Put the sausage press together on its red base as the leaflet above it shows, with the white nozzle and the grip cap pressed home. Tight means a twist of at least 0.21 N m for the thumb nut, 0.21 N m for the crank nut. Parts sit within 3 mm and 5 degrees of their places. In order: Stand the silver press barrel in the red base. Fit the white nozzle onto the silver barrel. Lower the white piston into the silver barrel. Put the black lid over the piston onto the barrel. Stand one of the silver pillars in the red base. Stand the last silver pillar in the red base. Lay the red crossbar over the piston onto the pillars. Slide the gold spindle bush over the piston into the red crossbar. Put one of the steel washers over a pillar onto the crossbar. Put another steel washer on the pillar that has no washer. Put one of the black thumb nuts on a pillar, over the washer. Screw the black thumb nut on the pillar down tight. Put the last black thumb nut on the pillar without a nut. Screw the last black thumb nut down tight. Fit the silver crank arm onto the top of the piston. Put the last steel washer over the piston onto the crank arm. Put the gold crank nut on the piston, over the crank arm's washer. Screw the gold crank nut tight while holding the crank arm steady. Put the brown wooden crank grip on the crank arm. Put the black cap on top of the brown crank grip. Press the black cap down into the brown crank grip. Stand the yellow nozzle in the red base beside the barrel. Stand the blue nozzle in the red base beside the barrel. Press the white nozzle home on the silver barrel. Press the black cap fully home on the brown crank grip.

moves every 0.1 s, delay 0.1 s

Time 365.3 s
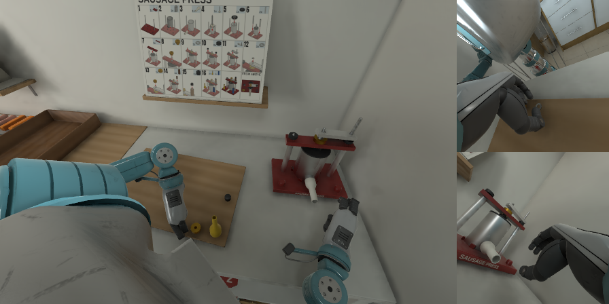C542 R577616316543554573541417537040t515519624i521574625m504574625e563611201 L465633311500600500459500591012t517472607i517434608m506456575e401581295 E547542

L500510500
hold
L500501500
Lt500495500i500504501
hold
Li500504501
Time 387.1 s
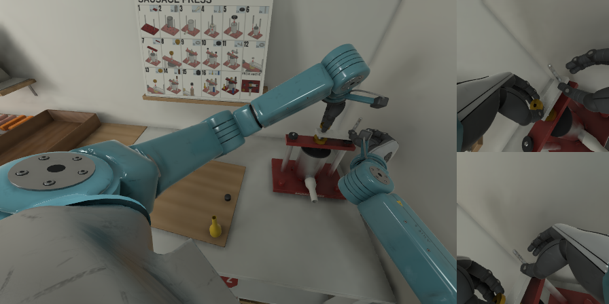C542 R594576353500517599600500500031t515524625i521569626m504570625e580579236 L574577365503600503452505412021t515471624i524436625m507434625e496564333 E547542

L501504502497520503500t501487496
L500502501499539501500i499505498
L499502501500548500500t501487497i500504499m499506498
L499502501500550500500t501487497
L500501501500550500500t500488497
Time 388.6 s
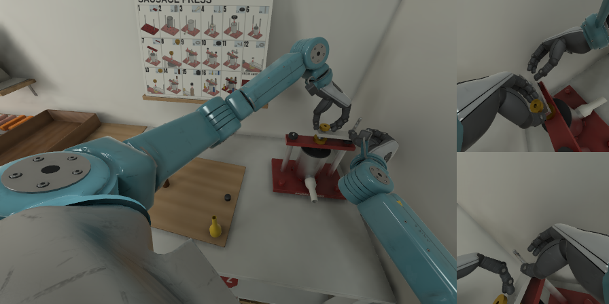C542 R594576353500517599600500500031t515524625i521569626m504570625e580579236 L574579365500600500400500503036t516480624i524429625m506429625e493558337 E547542

R504504501501500499500t500504499i500497499m500499500 L500500500500478500500m500499501
R507506503500500498500t500510498i500494499m500497500e503494502 L500500500500460500500
R506506511500500495500t500501500i500499500m500499500e500486510 L500500500500452500500
R504505519500500492500t500505499i500496499m500498499e493481518 L500500500500450500500
R501504520500500491500t500498501i500500501m500498500e488481520 L500500500499450500500
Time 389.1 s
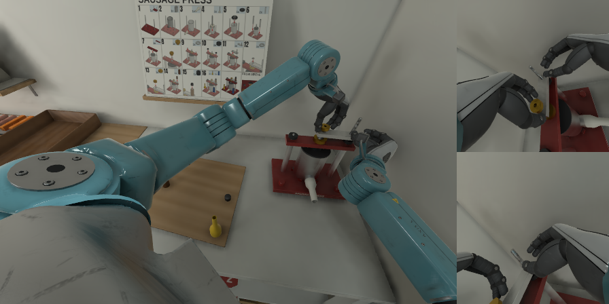C542 R596578356501516599600496500020t516531623i521565625m504567625e580577238 L574579365499600500410500456038t515480624i524427625m506427625e491562337 E547542

R500502516499500493500t500502500i500497500m500496500e489483516 L501500500500450500500
R500501508t500501501i500498501 L501499500500450500500
R501501502500500499500t500503500i500495500m500496500 L500499499501455500500
R501500500t500503500i500495500m500496500 L500500499501473500500
Rt500498500i500494500m500496500 L500500500500490500500
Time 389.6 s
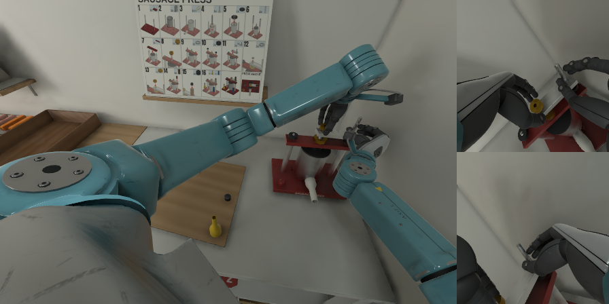C542 R596580362502516599599486500015t516531624i521561626m504562625e576570244 L574578365500600500483500402038t515480624i524427625m506427626e502560330 E547542

Ri500495500m500496500
Ri500495500m500496500
Ri500494500m500496500
Rm500495500
R498498499i500498499m500495500
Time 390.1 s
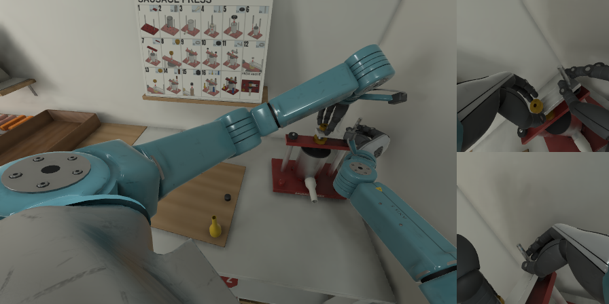C542 R597579362502516599599486500011t515529624i521554626m504556625e576570244 L574578365500600500487500401038t515480624i524427625m506427626e504560329 E547542

R496496499m500495500
R496496498t500506499i499494498m500500499
R496496498t501513496i499489496m500499498e505497499
Rt501520494i499484494m500497497
Rm500495497
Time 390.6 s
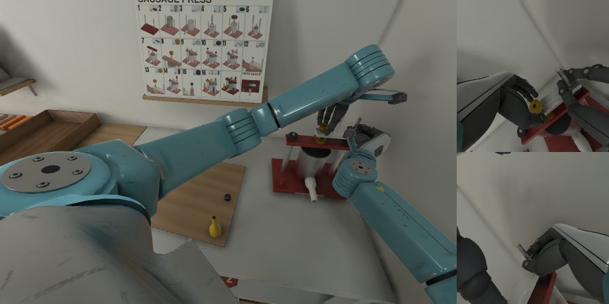C542 R595578361502516599599486500005t516533624i521552626m504553624e577570244 L574578365500600500486500401038t515480624i524427625m506427626e504560329 E547542

Ri497485494
hold
Rt501514495i496488495m501497500
Rt503514495i499487494
Lm500501499
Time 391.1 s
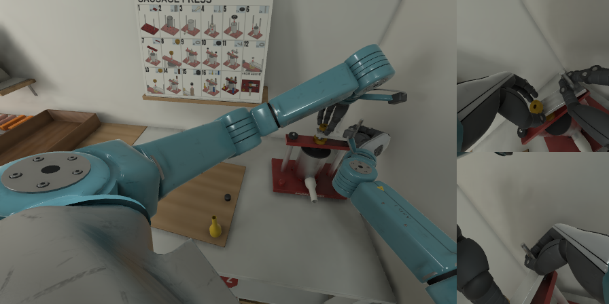C542 R595578361502516599599486500000t514537623i517548625m504548622e577569244 L574578365500600500486500401038t515480624i524427625m506427626e504560329 E547542

Ri501486494m500498500 Lt500494500i500505500m500507499
Rt502515495 L500500500500499500500t500489500i500511500m500512500
L500499500500512500500t500489500
L500499500500532500500t500502500i500511500
L499500501500545500500t500498499i500497500m500499499
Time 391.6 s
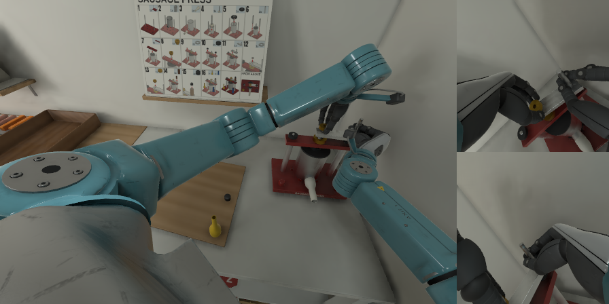C542 R595578361502516599599487500000t516536623i523547625m505546623e577569244 L574578365500600500474500403023t515474625i524436625m506435626e503560330 E547542

L499500501500549500500t500492498i499497500m500501498
L500500500500550500500t500485497i499498499m500502498
L500500500499550499500t500487497i499502499m500503498
L500500500499550499500t500487497i500506499m500507498
L501499500500550499500
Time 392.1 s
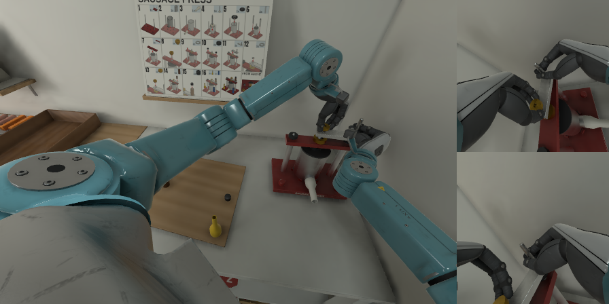C542 R595578361502516599599487500000t516536623i523547625m505546623e578569244 L574579365499600500408499460023t516472624i523434625m506435625e491563336 E547542

L501499500500538499500t500495499i500503499m500503499
L501499500500519499500t499500500i499499500m500499500
L501499500500493500500t500501500i499498500m500498500
L500500500500467500500t500501500i500497500m500497500
L500501500500453500500t500501500i500496500m500497500
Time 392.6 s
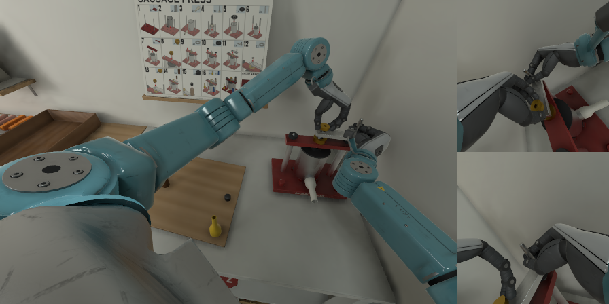C542 R595578361502516599599487500000t516536623i523547625m505546623e578569244 L574578365500600500401500490026t516475625i523434625m506435625e492559337 E547542

L500500500500449500500t500502500i500495500m500496500
L500500500500448500500t500504499i500495500m500494500
L500500500500448500500
L500500500500448500500t499503500
L500500500500448501500t499500500m501500500e533487483
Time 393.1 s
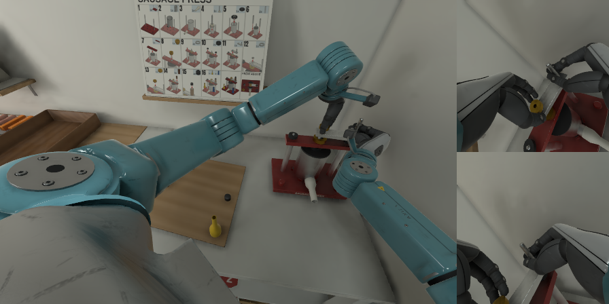C542 R595578361502516599599487500000t516536623i523547625m505546623e578569244 L574578365500600499449500414036t516479624i523428625m506428625e495563334 E547542

L500500500500461501500t499493500i500506500m500506500
L500500500501481500500t500488500i500511500m500511500
L499501500500508500500t500488500i500511500m500512500
L499500500500533501500t500495500i500505500m500504500
L499501501500547500500t500498499i500498500m500501499
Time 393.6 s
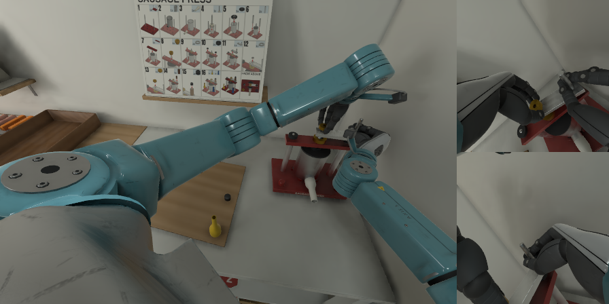C542 R595578361502516599599487500000t516536623i523547625m505546623e577569244 L574578365500600500479500402022t516472625i524437625m506435626e504560330 E547542

L499501501500551500500t499492497i500499499m500502497
L499501501500552500500t499489496i499501498m500504497
Rt503516494 L500500501499552500500i499503499
L500499502499552499500t499487497i499505499m500507498
L500499502500552499500t498488497
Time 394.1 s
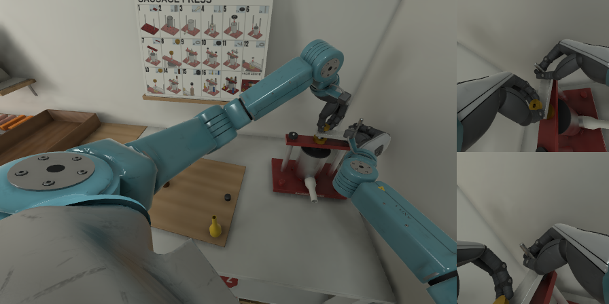C542 R595577361502516599599487500000t516536623i523547625m505546623e578569244 L574579365498600500409498458022t517472624i523436624m506435624e491562336 E547542

L501499502500540498500t499494499i500502500m500503500
L501499502500520499500t500500499i500499500m500499500
L501499501500493500500t500501500i500498500m500498500
L501500501500467500500t499501500i500497500m500497500
L500500500500453500500t499501500i500497500m500497500
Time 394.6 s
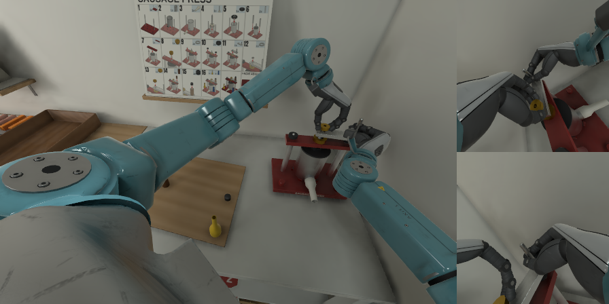C542 R595578361502516599599487500000t516537623i523547625m505546623e578569244 L574578365499600500401499489025t518474624i523435625m506434625e492558337 E547542

L500499500500449499500t499502500i500496500m500496500
L501499500500448499500t499504500i500495500m500495500
L501501500500448500500t499505499i500495500e519496490
L500500500500449500500t499504500m500497500
L500499500500449500500t499502500
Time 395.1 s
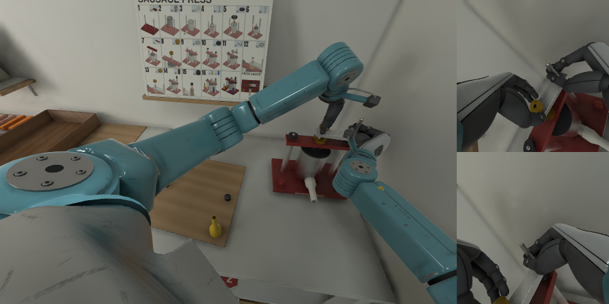C542 R595578361502516599599487500000t516537623i523547625m505546623e578570244 L574579365500600500449500414036t516479624i523429625m506428625e495562335 E547542

L500500499500461500500
L500500499500482500500t499499500i500499500
hold
L499500501500500501500
hold
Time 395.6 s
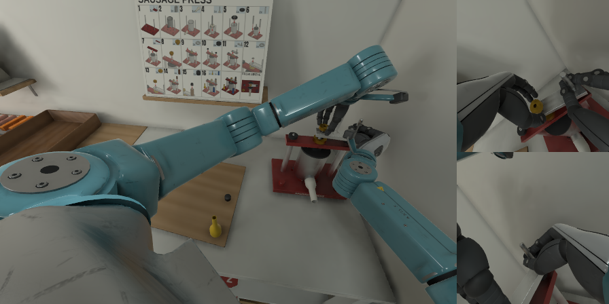C542 R595578361502516599599487500000t516537623i523547625m505546623e577570244 L574579365500600500491500400038t515480624i523427625m507427625e505559329 E547542

L501500500500500500500
hold
Li500499500
Lt500494500i500505500m500505500
L500501500500499500500t500489500i500510500m500511500
L500501500500511500500t500489500i500511500m500511500
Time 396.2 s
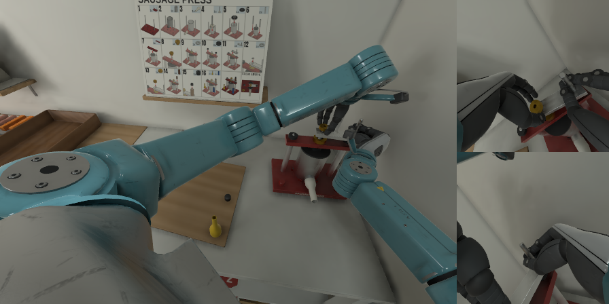C542 R595578361502516599599487500000t516537623i523547625m505546623e577570244 L574579365500600500491500400033t515477624i523429625m506429625e505559329 E547542

L500500500500531500500i500511500m500510500
L499500501499545500500t500498499i500498500m500500499
L499501500499549500500t501493498i500498500m500502498
L499501500500550500500t500487496i499500499m499503497
L499500501500550499500
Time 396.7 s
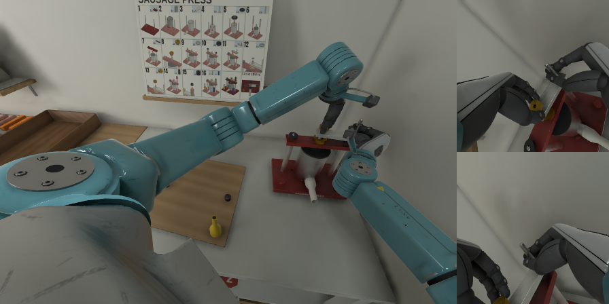C542 R595578361502516599599487500000t516537623i523547625m505546623e577570244 L574579365499600500433499426024t516473624i524435625m507434625e495562334 E547542

L500500501499549499500t499486497i499505499m500507498
L500500502499549499500t499488497
Rt504516494i497486493 L501499502500537499500t499494499i500502500m500503500
L501499502500518499500t500500499i500499500m500499500
L501500501500493500500t500501500i500498500m499498500
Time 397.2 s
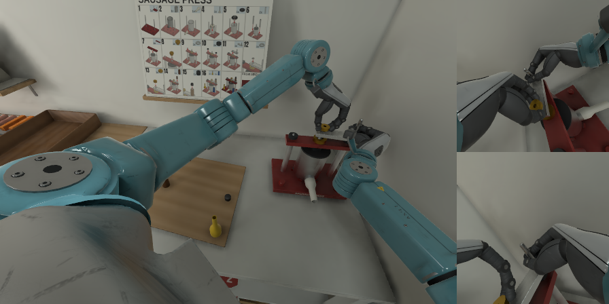C542 R595578361502516599599487500000t516537623i521547624m505546623e578570244 L574579365500600500400500494023t517473625i523435625m506435625e491559337 E547542

Rt501516494i499487494 L500500501500470500500t499501500i500497500m500497500
L500500500500457500500t499501500i500497500m500497500
L500500500500454500500t499502500i500496500m500496500e502505498
Ri498486493 L501500499500453500500t499504500i500495500m500495500
Ri497485493m500499499 L501500500500453500500i500495500
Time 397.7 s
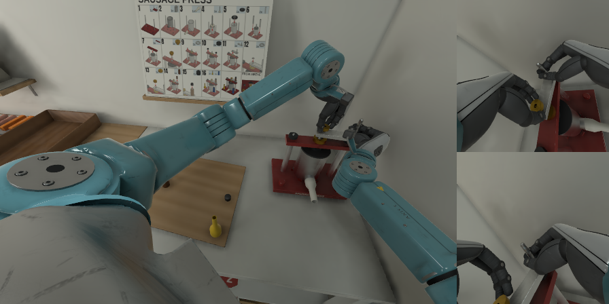C542 R595578361502516599599487500000t516538623i522547625m505546623e577569244 L574579365500600500421500438031t516476624i523431625m506431625e490562337 E547542

Rt501516494 L501500500500453500500
Ri498486493 L500500500500453500500t499498500i501500500m500501500
L500500500500465500500t499492500i501507500m500507500
L500500500500483500500t499487500i500512500m500512500
L499501500500507501500t500488500i500512500m500512500
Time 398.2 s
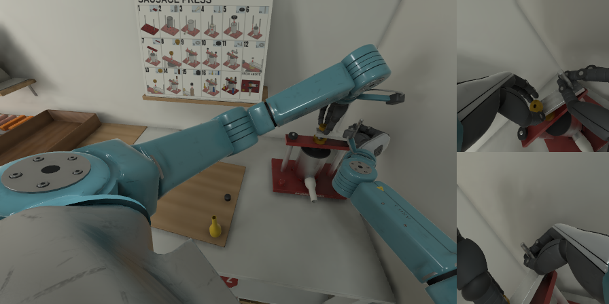C542 R595578361502516599599487500000t515538623i521546624m505546622e577569244 L574578365500600500484500401029t515475625i524431625m506431625e503560330 E547542

L500501500500531501500t500499499i500499499m500499499
L500501500500545500500t500494497i499497499m500501497e469507517
L499501501500549500500t500489496i499499499m500503497
L499500501499550500500t500488496i499503499
L500499501499550499500t499488497i500505499m500505499
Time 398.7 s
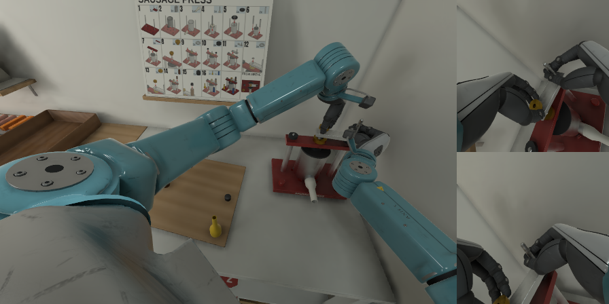C542 R595578361502516599599487500000t515538623i522546624m505546622e577570244 L574579365499600500428499430022t517471624i523434625m506434624e494562335 E547542

L500500502499550499500
L500499502500550499500
L501499502500538499500t499495499i500501500m500502499
L501499502500519499500t499500500i499500500m500499500
L501499501500493499500t499501500i499498500
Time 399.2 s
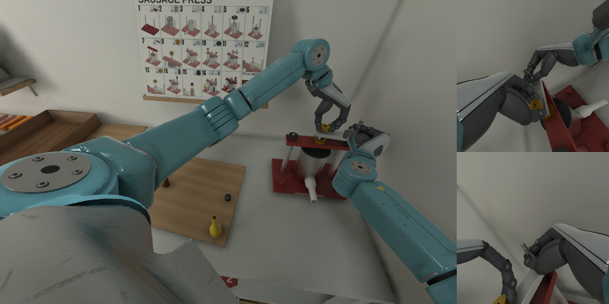C542 R595578361502516599599487500000t515538623i522546624m505546622e577570244 L574579365499600500400499501022t518472624i524435625m506435625e492558338 E547542

L501500501500469500500t499501500i500498500m500498500
L500500501500455500500t499501499i500497500m500497500
L500500500500451500500t500502499i500496500m500496500
L501500499500451499500t499505499i500494500m500495500
L501500499500451499500t498506500
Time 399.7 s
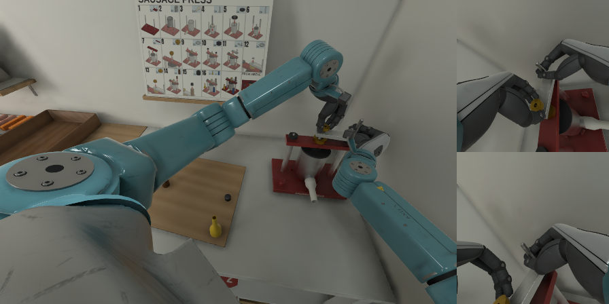C542 R595578361502516599599487500000t515538623i522546624m505546622e577569244 L574579365499600500419499441029t517475624i523431625m506430625e490561337 E547542

L501500500500451500500
L501499500500451500500t498502501m500499501
L500499500500463500500m500499501
L500500500500482501500
Ri498487494 Li500500501
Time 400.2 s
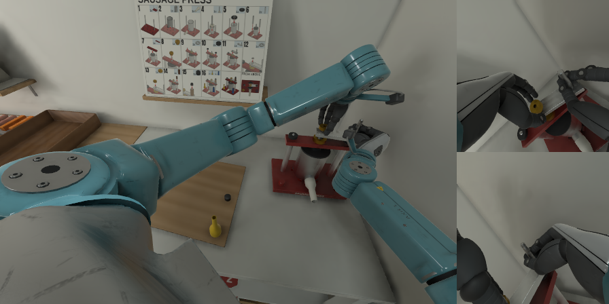C542 R595578362502516599599487500000t515538623i522546624m505546622e577570244 L574578365501600500483500401038t515480624i523427625m506427625e502560331 E547542

hold
hold
Rt502516495
Ri500486494 Lt500494500i500506500m500506500
L500500500500499500500t500488500i500512500m500512500
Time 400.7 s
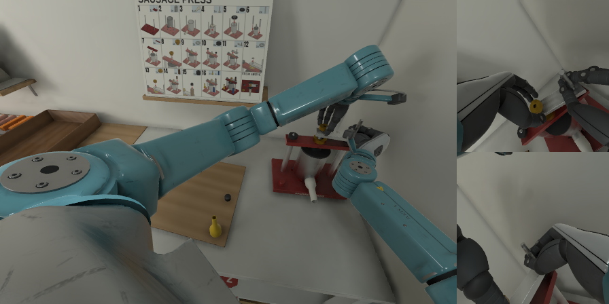C542 R595578361502516599599487500000t515538623i519548625m505546622e577570244 L574579365500600500485500401038t515480625i523427626m506427626e504559330 E547542

L500500500500510500500t500487500i500513500m500513500
L500500500500530500500t500489500i500507500m500506500e477506514
L499501500500544499500t500497499i500503499m500502499
L499501500500548500500t501491497i499504498m500504497
L500501500499549500500t501486495i499507497m500506496
